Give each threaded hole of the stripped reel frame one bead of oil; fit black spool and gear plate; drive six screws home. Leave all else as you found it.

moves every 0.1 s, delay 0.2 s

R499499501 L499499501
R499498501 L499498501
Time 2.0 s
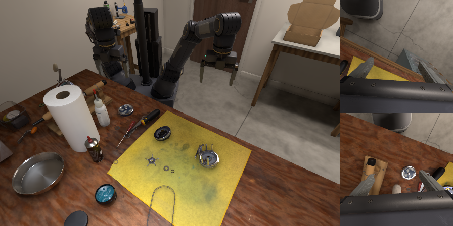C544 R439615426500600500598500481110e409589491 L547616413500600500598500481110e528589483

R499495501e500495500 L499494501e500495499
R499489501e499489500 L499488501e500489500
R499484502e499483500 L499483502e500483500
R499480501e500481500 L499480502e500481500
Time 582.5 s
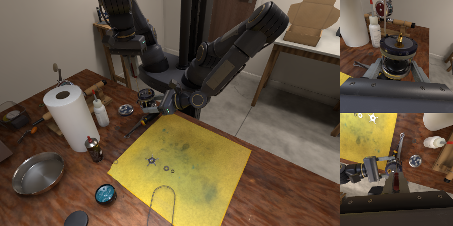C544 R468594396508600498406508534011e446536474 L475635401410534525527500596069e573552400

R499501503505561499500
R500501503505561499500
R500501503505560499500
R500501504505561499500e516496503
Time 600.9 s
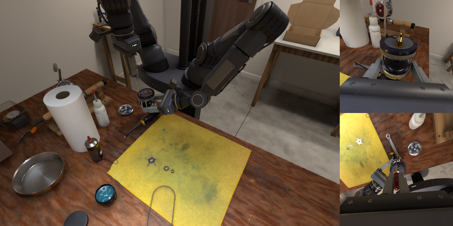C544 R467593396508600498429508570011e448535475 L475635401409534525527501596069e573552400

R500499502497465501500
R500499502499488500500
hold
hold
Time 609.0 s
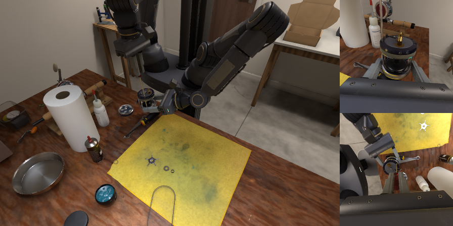C544 R473592394510600498449503414011e481535473 L475634401409534525527501596069e573552400

R499499504494440501500
R499499503494440501500
R499499503494440502500
R498499503494440502500e488499500
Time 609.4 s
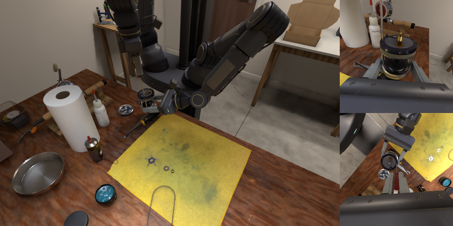C544 R473593395510599497535494406011e474533475 L475635401409534525527501596069e573552400

R498499503494440502500
R498500502495441502500
R498500501495440502500
R498499501494440501500
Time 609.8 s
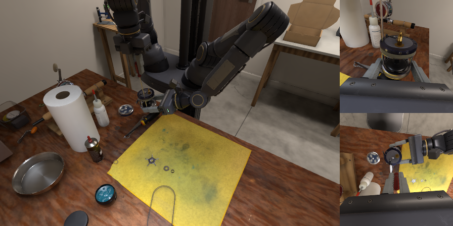C544 R472592395510600497595490470011e468532476 L475635401409534525527501596069e573552400

R498499501494440501500
R498499501494440502500
R499499500494441502500e490503497
R500499500494439501500
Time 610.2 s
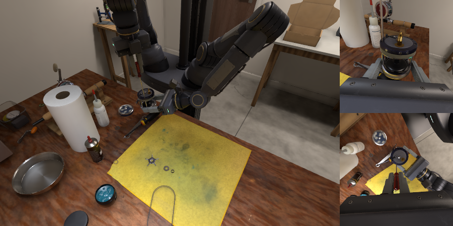C544 R472593395510600498583493556011e461533475 L475635401409534525527501596069e573552400

R500499500494441501500
R499499500494440502500
R500499500494441502500
R501500500494440502500
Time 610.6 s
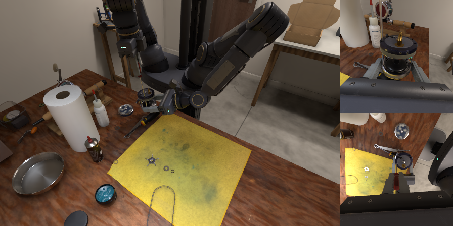C544 R472592395510600497508502600011e456534474 L475635401409534525527501596069e573552400

R501500500494439501500e491504495
R501499501495440501500
R501499501494439502500
R501499501494445501500
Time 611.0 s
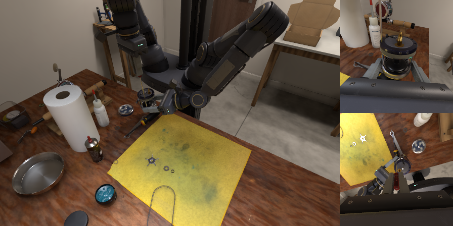C544 R472593394509600497428509569011e451536473 L475635401409534525527501596069e573552400

R501499502497466501500
R500499502499487500500
hold
hold
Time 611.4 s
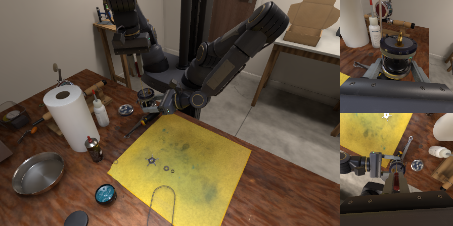C544 R472592394509600498400509501011e447537471 L475635401409534525527501596069e573552400

R499502501
R499505501500504500500
R498505502502525500500
R498502502504548499500
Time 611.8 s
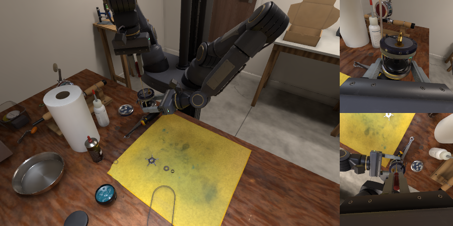C544 R472593394510599498400510499011e447537471 L475635401409534525527501596069e573552400

R498501502506558499500
R498501503506561499500e514495502
R499502503506561499500
R499502504506561499500
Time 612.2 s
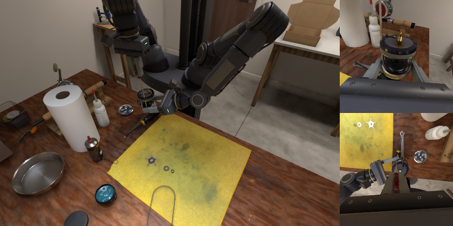C544 R472594394510599497416510554011e449536472 L475635401410534525527500596069e573552400

R499502504506561499500
R499501503506562499500
R500501503506561498500
R500501504506560498500e516498501
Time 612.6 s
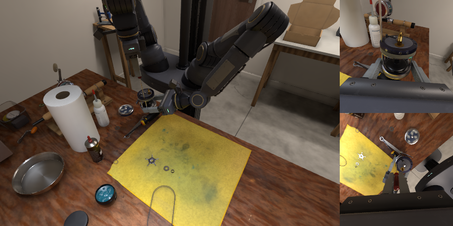C544 R471594394510599497489504599011e454534474 L475635402410534525527500596069e573552400

R501501504506561499500
R502501503506560499500
R501502503506560498500
R501502503506561498500
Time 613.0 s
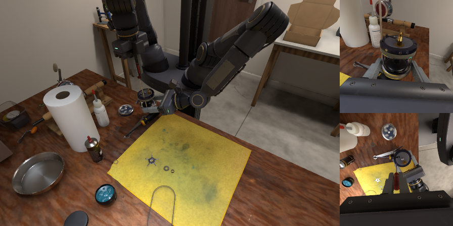C544 R471594395509600497571495570011e461533475 L475635401409534525527500596069e573552400

R502501502506561499500
R502501502506562499500
R502501501506562498500e518502497
R501501501506561498500
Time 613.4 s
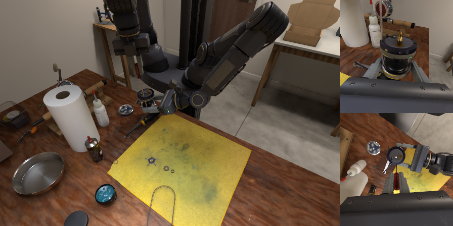C544 R472594395509600497599491489011e466533476 L475635401410534525527500596069e573552400

R501501501506560498500
R501501500506561499500
R501501500506562499500
R501502500505560499500e519505496
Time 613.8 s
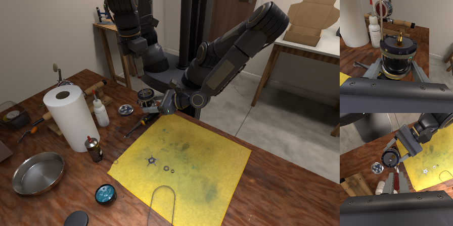C544 R473594395510600498553493415011e473533475 L475635401409534525527500596069e573552400

R500502500505561499500
R499501500506561499500
R499501500506561498500
R499502501505562499500
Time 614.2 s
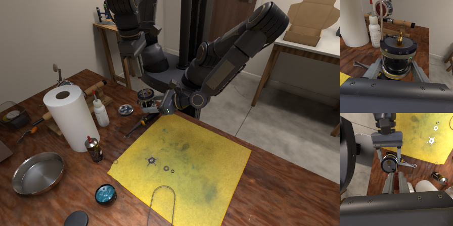C544 R473594394509600498466501406011e480535473 L475635401410534525527500596069e573552400

R498502501505561499500e518509495
R498501501505556499500
R499498501504537499500
R499496502501510500500
